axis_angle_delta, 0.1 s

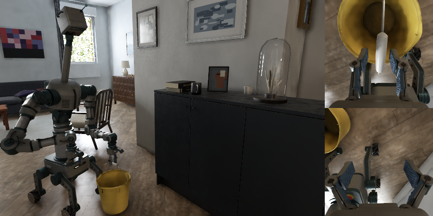R 390 -229 500, 0 0 -100, 0 -100 0, 96. L 441 92 395, 0 -1 -100, 0 -100 1, 44. Base. Camera 1494 -1055 1189, -45 86 -22, 89 46 0

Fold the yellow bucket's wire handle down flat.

right position: 0.0 0.0 0.0
left position: 0.0 1.8 -0.9; rotation: -1.00 -0.05 0.00 4.9
base: 0.0 0.0 0.0
